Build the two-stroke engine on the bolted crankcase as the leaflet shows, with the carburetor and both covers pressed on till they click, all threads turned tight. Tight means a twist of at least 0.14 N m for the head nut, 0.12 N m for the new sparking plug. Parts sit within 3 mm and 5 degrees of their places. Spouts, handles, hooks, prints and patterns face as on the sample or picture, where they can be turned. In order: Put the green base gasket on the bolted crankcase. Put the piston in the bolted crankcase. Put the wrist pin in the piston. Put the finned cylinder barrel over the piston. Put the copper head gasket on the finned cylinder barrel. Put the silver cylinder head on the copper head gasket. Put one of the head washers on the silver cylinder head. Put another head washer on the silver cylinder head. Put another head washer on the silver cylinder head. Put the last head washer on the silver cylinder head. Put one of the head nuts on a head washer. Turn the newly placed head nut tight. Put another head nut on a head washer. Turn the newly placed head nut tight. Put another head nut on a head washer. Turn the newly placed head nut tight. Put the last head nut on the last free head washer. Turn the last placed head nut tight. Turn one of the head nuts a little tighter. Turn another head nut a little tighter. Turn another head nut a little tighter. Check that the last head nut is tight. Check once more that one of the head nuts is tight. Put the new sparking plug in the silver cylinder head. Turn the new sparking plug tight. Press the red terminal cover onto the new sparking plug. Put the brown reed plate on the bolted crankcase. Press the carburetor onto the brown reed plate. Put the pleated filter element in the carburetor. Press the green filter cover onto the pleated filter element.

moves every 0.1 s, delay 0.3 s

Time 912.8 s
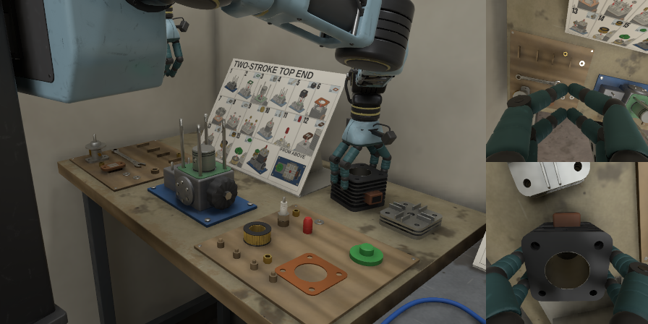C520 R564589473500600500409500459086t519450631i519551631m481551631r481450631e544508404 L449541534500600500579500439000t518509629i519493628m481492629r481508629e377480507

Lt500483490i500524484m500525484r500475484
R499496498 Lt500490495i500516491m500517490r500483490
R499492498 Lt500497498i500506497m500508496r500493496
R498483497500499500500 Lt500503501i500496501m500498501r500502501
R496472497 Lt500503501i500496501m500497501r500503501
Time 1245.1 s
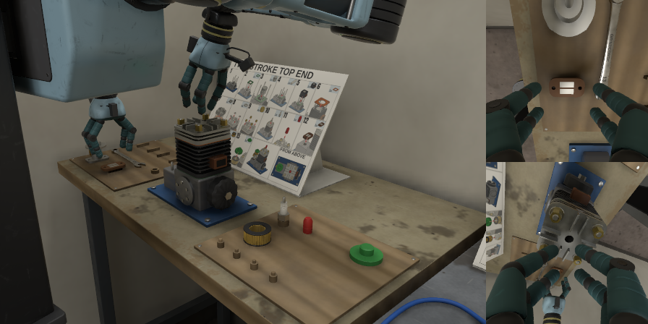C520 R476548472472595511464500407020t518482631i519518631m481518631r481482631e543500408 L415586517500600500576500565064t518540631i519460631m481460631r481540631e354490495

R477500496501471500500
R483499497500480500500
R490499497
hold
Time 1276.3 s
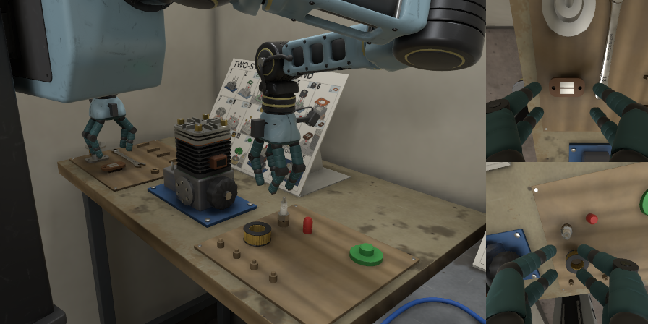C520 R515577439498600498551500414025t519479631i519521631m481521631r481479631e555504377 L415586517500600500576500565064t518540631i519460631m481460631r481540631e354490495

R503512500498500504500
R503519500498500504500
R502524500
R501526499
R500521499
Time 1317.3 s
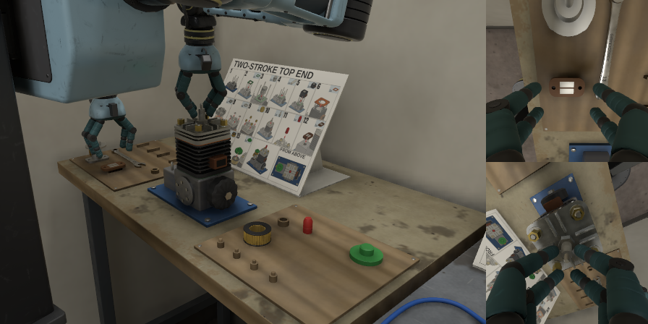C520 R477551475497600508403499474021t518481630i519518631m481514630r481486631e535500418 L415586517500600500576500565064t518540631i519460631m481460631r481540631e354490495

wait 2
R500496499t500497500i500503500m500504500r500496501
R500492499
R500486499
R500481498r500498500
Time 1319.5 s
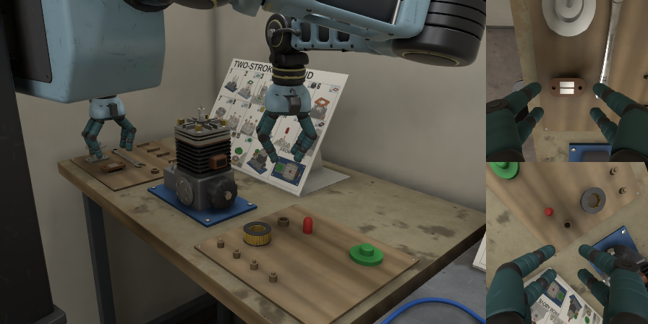C520 R522568446499600504400499494029t518478631i519522631m481522631r481478631e555503377 L415586517500600500576500565064t518540631i519460631m481460631r481540631e354490495

R508519493500501500500
hold
hold
hold
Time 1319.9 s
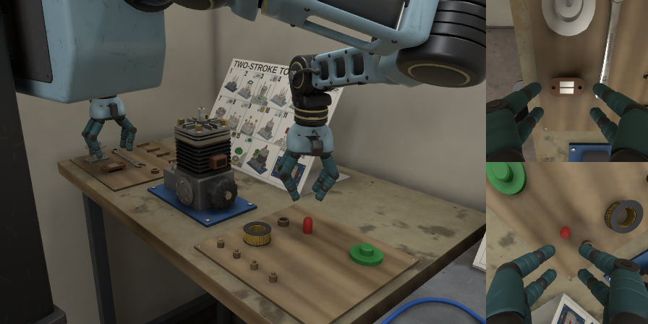C520 R531584441500600503400500498029t518478631i519522631m481522631r481478631e554507370 L415586517500600500576500565064t518540631i519460631m481460631r481540631e354490495

hold
hold
hold
R499499500
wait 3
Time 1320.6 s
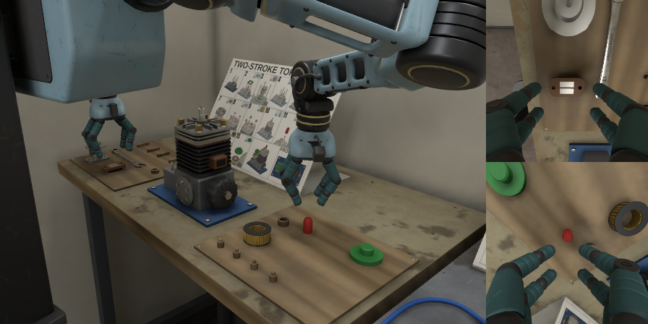C520 R531585440499600503400500498029t518478631i519522631m481522631r481478631e554508369 L415586517500600500576500565064t518540631i519460631m481460631r481540631e354490495

R499503497502500500500
R499507496504500499500
R499516495505500499500
R499523496505500500500
R499524497
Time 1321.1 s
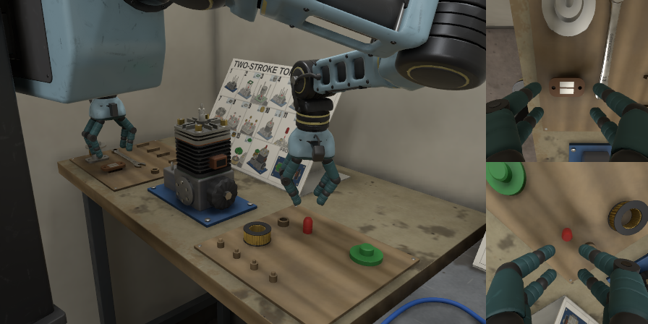C520 R531585441500600504400500498029t518478631i519522631m481522631r481478631e554508369 L415586517500600500576500565064t518540631i519460631m481460631r481540631e354490495

R499520498
R500514499
R500509499
R500505499
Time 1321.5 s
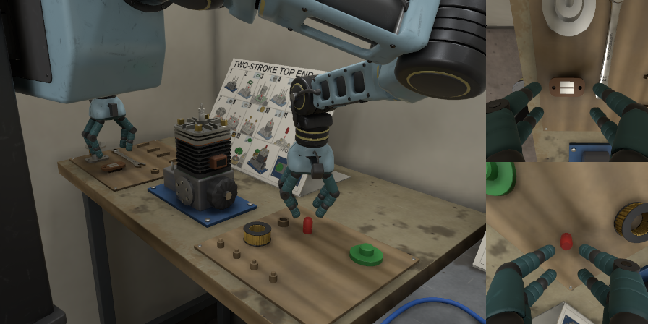C520 R531592439500600508400500499029t518478631i519522631m481522631r481478631e553510367 L415586517500600500576500565064t518540631i519460631m481460631r481540631e354490495

hold
hold
hold
Rt500504500i500495500m500495500r500505500
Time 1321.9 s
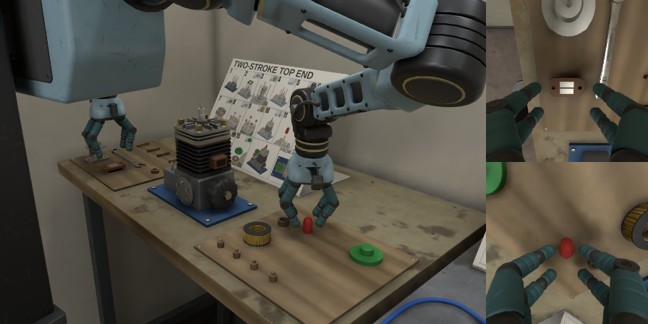C520 R531596440500600509400500499029t518478631i519522631m481522631r481478631e553512367 L415586517500600500576500565064t518540631i519460631m481460631r481540631e354490495

hold
Rt500504500i500495500m500495500r500505500
Rt500504500i500495500m500495500r500505500
Rt500504500i500495500m500495500r500505500
Rt500504500i500495500m500495500r500505500
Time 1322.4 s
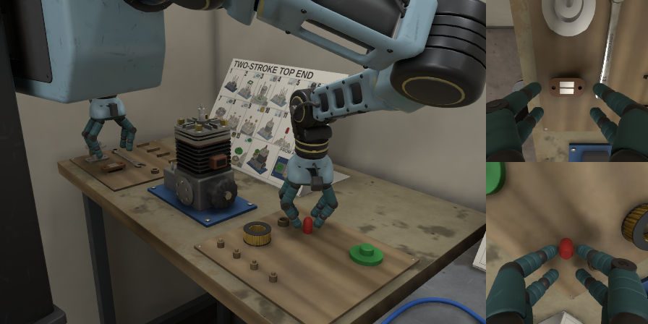C520 R531596440500600509400500499021t518481631i519519631m481519631r481481631e553512367 L415586517500600500576500565064t518540631i519460631m481460631r481540631e354490495

Rt500499500i500501500m500495500r500505500
Rt500499500i500501500m500495500r500505500
Rm500495500r500505500
Rm500495500r500505500
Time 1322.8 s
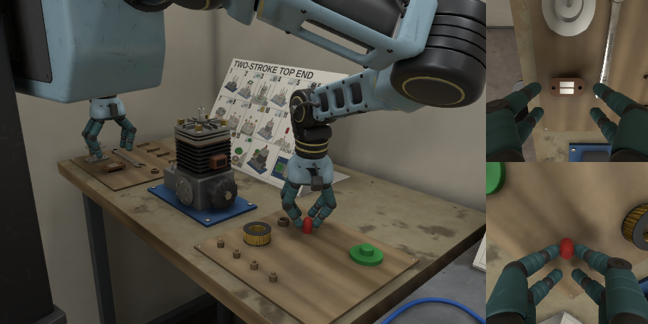C520 R531596439500600509400500499015t518484631i519515632m481513631r481487631e553512367 L415586517500600500576500565064t518540631i519460631m481460631r481540631e354490495

Rm500495500r500505500
Rt500504499i500493498m500495498r500505498
Rt500510496i500484494m500487493r500513493
Rt500501500i500498499m500497499r500503499
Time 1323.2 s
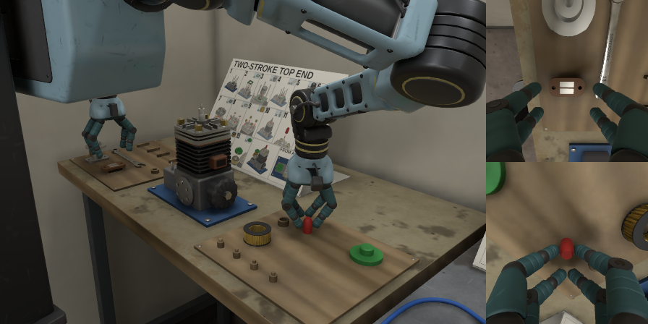C520 R531596439500600509400500499017t518483631i519516631m481507631r481493631e553512367 L415586517500600500576500565064t518540631i519460631m481460631r481540631e354490495

Rt500506498i500490496m500489495r500511495
Rt500512495i500481491m500481490r500519490
Rt500516493i500477488m500476486r500524486
hold
Rt500514494i500478489
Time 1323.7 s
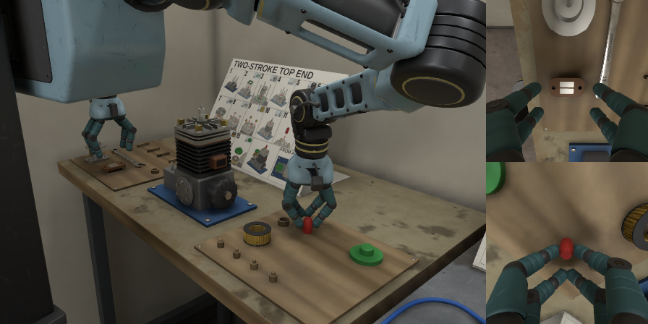C520 R531596439500600509400500499014t518484631i519514631m481506631r481494631e553512367 L415586517500600500576500565064t518540631i519460631m481460631r481540631e354490495

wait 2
R500496499
R499492499
R498483500
R495474503
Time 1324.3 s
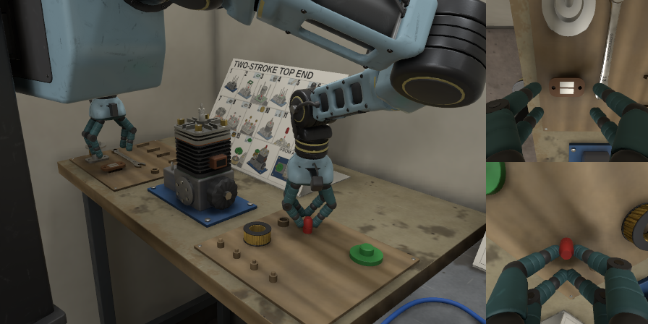C520 R531596439500600509400500499012t518486630i519513630m481505631r481495631e553512367 L415586517500600500576500565064t518540631i519460631m481460631r481540631e354490495

R487459509500501500500e505487508
R477447515500502500500
R468440522500502500500
R461439526500502500500
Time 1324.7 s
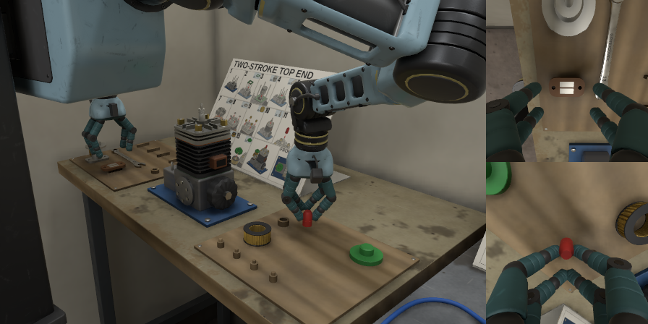C520 R530591440500600509400500499012t518486630i519513630m481505631r481495631e553510367 L415586517500600500576500565064t518540631i519460631m481460631r481540631e354490495

R456441530499502500500
R453444532499503500500
R450448534500503500500
R448451536500503501500
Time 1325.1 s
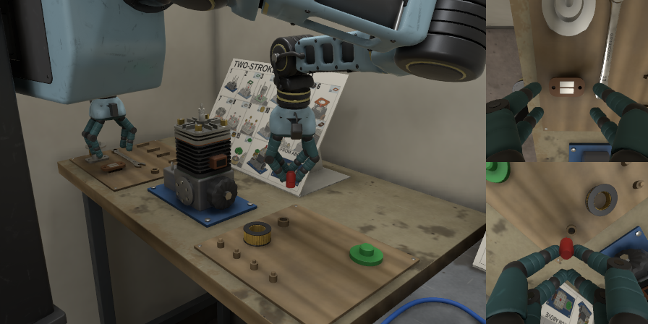C520 R521572447500600509400500501012t518486630i519513630m481505631r481495631e555506374 L415586517500600500576500565064t518540631i519460631m481460631r481540631e354490495

R446454537500503501500e476486564
R445457537
R447463535
R451471532501501500500
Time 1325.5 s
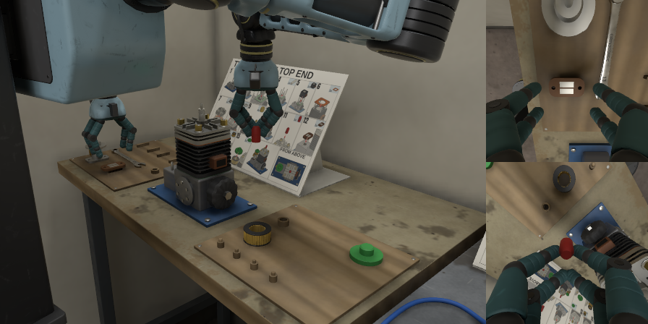C520 R504554458501600509400501504012t518486630i519513630m481505631r481495631e551504393 L415586517500600500576500565064t518540631i519460631m481460631r481540631e354490495

R462481524501501500500
R474489516
R486495508
hold
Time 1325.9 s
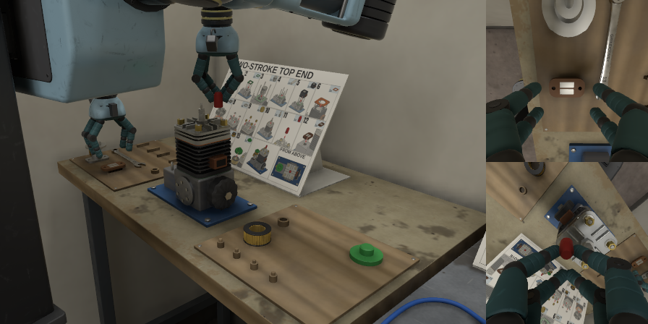C520 R486541471501600508400500507012t518486630i519513630m481505631r481495631e540498414 L415587517500600500576500565064t518540631i519460631m481460631r481540631e354490495

hold
hold
hold
hold
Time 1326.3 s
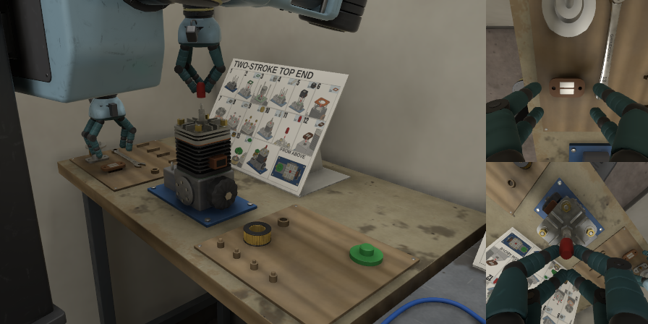C520 R479538476501600508400501507012t518486630i519513630m481505631r481495631e534497420 L415586517500600500576500565064t518540631i519460631m481460631r481540631e354490495

hold
R501500498
hold
hold
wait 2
